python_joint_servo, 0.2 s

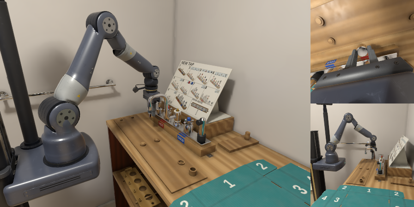R joints -17 40 84 0 56 16, 510 139 107, 0 0 -100, -1 100 0, 32. Torso joints 550. Base. Camera 51 -730 510, 46 82 -34, 87 -49 -1
arm.servo_j([-0.298, 0.693, 1.473, 0.002, 0.977, 0.288])
arm.gripper.move(0.032)
torso.move(0.550)
base.move(0.000, 0.000, 0.000)

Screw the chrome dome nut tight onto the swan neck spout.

arm.servo_j([-0.266, 0.734, 1.305, 0.001, 1.103, 0.255])
arm.gripper.move(0.000)
